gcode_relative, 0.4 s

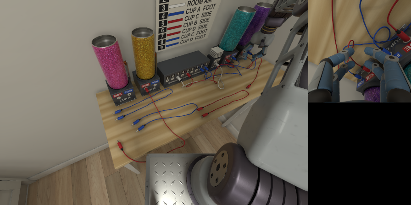R 940 -394 78, 6 -13 -99, 48 87 -8, 22, tips 18 -19 146, 18 19 146, -18 19 147, -18 -19 146. Base. Head 0 55. Camera 304 190 493, 58 0 -82, 0 -100 0

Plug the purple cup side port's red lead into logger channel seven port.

G91 G1 X-35.9 Y19.9 Z4.2 A4.6 B-2.8 C-42.9 S21.8
